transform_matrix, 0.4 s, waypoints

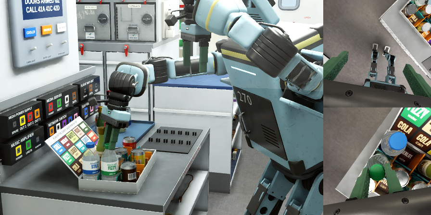R 624 -18 157, 25 7 -97, 26 -96 0, 29. L 401 163 435, 0 0 -100, 0 -100 0, 110. Base. Camera 916 1370 639, -31 -92 -25, -95 32 0
right matrix: 0.931 0.264 0.251 0.624 0.256 -0.964 0.068 -0.018 0.260 0.001 -0.966 0.157; gripper: 0.029
left matrix: 1.000 0.003 0.003 0.401 0.003 -1.000 -0.003 0.163 0.003 0.003 -1.000 0.435; gripper: 0.110
base: 0.000 0.000 0.000

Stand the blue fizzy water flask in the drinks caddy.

right matrix: 0.929 0.265 0.259 0.624 0.257 -0.964 0.065 -0.018 0.267 0.006 -0.964 0.155; gripper: 0.041
left matrix: 1.000 0.002 0.000 0.400 0.002 -1.000 -0.001 0.163 0.000 0.001 -1.000 0.434
base: 0.000 -0.001 0.000
